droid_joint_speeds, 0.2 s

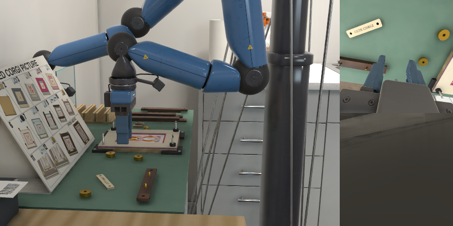R joints -13 42 32 0 -74 13, 631 -88 12, 0 0 -100, 0 -100 0, 17. L joints 6 -17 126 0 -109 -6, 318 243 91, 0 1 -100, 1 -100 -1, 42. Torso joints 739. Base. Camera 123 1350 418, 7 -97 -23, -100 -7 0

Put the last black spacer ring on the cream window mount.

[0.00, 0.00, 0.01, 0.00, 0.00, 0.00, 0.92, 0.00, 0.00, 0.00, 0.00, 0.00, 0.00, 0.55, 0.000, 0.000, 0.000, 0.00]
